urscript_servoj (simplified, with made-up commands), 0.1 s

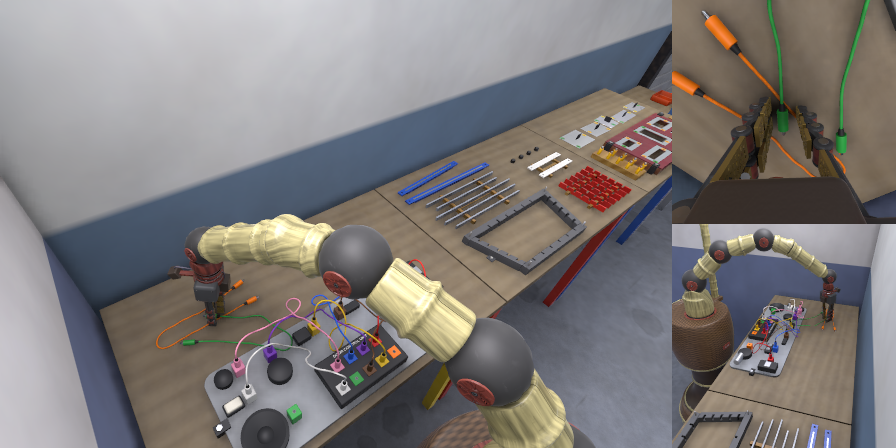R joints -35 46 19 60 3 51 145, 658 449 843, 4 8 -100, -93 37 0, 31. Torso joints 177. Base. Camera 31 411 1755, 64 -31 -70, -38 -92 6
servoj([-0.6037, 0.7965, 0.3286, 1.0444, 0.0576, 0.8912, 2.5240])
rq_move(196)
set_torso([0.177])
set_base([0.000, 0.000, 0.0000])

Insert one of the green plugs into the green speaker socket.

servoj([-0.6043, 0.7990, 0.3303, 1.0446, 0.0532, 0.8883, 2.5269])
rq_move(233)
set_base([0.000, 0.000, -0.0001])
